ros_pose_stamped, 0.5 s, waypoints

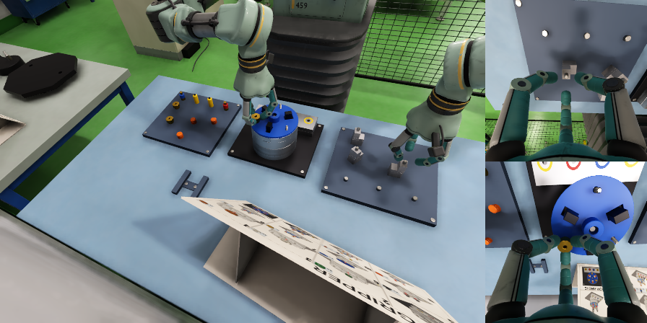R 481 -45 122, 0 0 -100, 54 84 0, 19, tips 0 -19 146, 14 8 145, -16 8 145. L 451 334 83, 0 0 -100, 54 -84 0, 31, tips 0 24 146, 21 -12 146, -20 -12 146. Base. Camera 937 171 590, -52 -32 -79, -41 91 -10
right_pose: {position: {x: 0.4805, y: -0.0451, z: 0.1224}, orientation: {x: 0.279, y: 0.960, z: -0.002, w: 0.001}}
right_gripper: {position: 0.0192}
right_thumb: {thumb_x: 0.0000, thumb_y: -0.0191, thumb_z: 0.1456}
right_index: {index_x: 0.0140, index_y: 0.0080, index_z: 0.1454}
right_middle: {middle_x: -0.0157, middle_y: 0.0079, middle_z: 0.1455}
left_pose: {position: {x: 0.4515, y: 0.3337, z: 0.0832}, orientation: {x: 0.960, y: 0.282, z: 0.000, w: 0.002}}
left_gripper: {position: 0.0315}
left_thumb: {thumb_x: 0.0000, thumb_y: 0.0238, thumb_z: 0.1462}
left_index: {index_x: 0.0207, index_y: -0.0119, index_z: 0.1461}
left_middle: {middle_x: -0.0203, middle_y: -0.0119, middle_z: 0.1462}
base: {forward: 0.0000, left: 0.0000, turn_left: 0.000}

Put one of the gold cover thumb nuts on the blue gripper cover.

right_pose: {position: {x: 0.4803, y: -0.0459, z: 0.1284}, orientation: {x: 0.283, y: 0.959, z: -0.002, w: 0.000}}
right_gripper: {position: 0.0229}
right_thumb: {thumb_x: 0.0000, thumb_y: -0.0212, thumb_z: 0.1458}
right_index: {index_x: 0.0163, index_y: 0.0092, index_z: 0.1457}
right_middle: {middle_x: -0.0179, middle_y: 0.0093, middle_z: 0.1456}
left_pose: {position: {x: 0.4514, y: 0.3336, z: 0.0833}, orientation: {x: 0.959, y: 0.282, z: 0.000, w: 0.002}}
left_gripper: {position: 0.0316}
left_thumb: {thumb_x: 0.0000, thumb_y: 0.0239, thumb_z: 0.1461}
left_index: {index_x: 0.0200, index_y: -0.0115, index_z: 0.1461}
left_middle: {middle_x: -0.0203, middle_y: -0.0120, middle_z: 0.1461}
base: {forward: -0.0001, left: -0.0001, turn_left: 0.000}
